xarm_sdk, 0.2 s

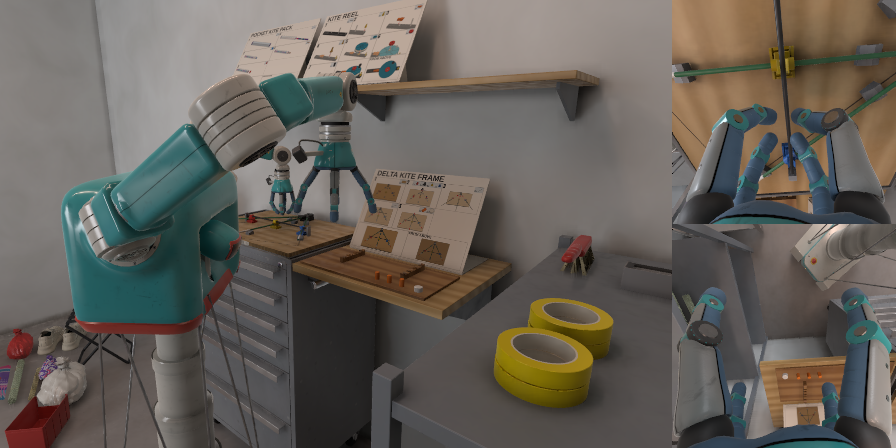R 394 -141 270, 0 0 -100, 0 100 0, 126, tips 0 -73 123, 72 0 123, 0 72 123, -72 0 123. L 178 647 96, 0 2 -100, 1 100 2, 24, tips 0 19 123, 18 0 123, 0 -18 123, -18 0 123. Base. Camera 410 -944 431, -2 97 -24, 100 2 0
right.set_servo_cartesian([394.2, -141.1, 269.8, -180.0, -0.1, 180.0])
right.set_gripper_position(850)
right.move_thumb(0.0, -72.6, 123.2)
right.move_index(72.4, 0.0, 123.3)
right.move_middle(0.0, 72.4, 123.3)
right.move_ring(-72.4, 0.0, 123.3)
left.set_servo_cartesian([178.0, 646.6, 96.3, 178.8, -0.1, 179.5])
left.set_gripper_position(160)
left.move_thumb(0.0, 18.7, 123.3)
left.move_index(18.4, 0.0, 123.0)
left.move_middle(0.0, -18.5, 123.0)
left.move_ring(-18.3, 0.0, 123.0)
base.move(0.0, 0.0, 0.0)

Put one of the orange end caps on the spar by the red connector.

right.set_servo_cartesian([394.2, -141.3, 269.8, -180.0, -0.1, 180.0])
left.set_servo_cartesian([198.2, 619.3, 99.2, 177.3, 0.2, 169.5])
left.set_gripper_position(164)
left.move_thumb(0.0, 18.9, 123.3)
left.move_index(18.8, 0.0, 123.0)
left.move_middle(0.0, -19.0, 123.0)
left.move_ring(-18.7, 0.0, 123.0)
base.move(0.3, 0.0, 0.0)
